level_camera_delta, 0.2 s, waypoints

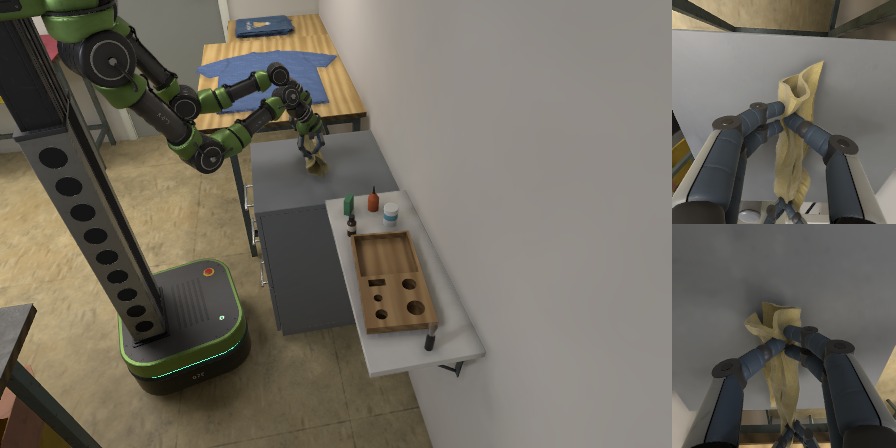R -109 850 1335, 0 100 0, -97 0 -23, 0, tips 0 -7 144, 12 8 147, -12 7 146. L -154 850 1520, 0 100 0, 99 0 13, 0, tips 0 9 144, 12 -8 146, -12 -6 146. Base. Camera 904, -2 67 74, 100 2 0

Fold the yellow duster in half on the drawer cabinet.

R470534492500500500500t500526484i500478489m500481490 L469533494500500500500t500475485i500520490m500521489 B500500500
